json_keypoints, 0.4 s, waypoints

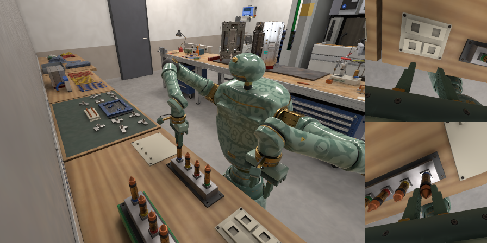R 446 -92 157, 1 0 -100, -16 -99 0, 21. L 423 339 209, 0 -1 -100, 1 -100 1, 40. Base. Camera 865 565 700, -49 -73 -48, -82 57 -2
{"right": {"points": [445.6, -92.3, 277.0, 449.7, -72.3, 157.0, 443.2, -112.4, 157.0]}, "left": {"points": [423.7, 340.6, 328.6, 423.7, 309.3, 208.9, 423.2, 369.6, 208.3]}, "base": [0.0, 0.0, 0.000]}

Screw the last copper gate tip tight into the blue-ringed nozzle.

{"right": {"points": [446.4, -92.9, 273.8, 467.4, -78.0, 153.9, 426.7, -108.2, 153.7]}, "left": {"points": [424.1, 340.2, 328.6, 424.1, 308.9, 208.9, 423.6, 369.2, 208.3]}, "base": [0.1, 0.0, 0.000]}
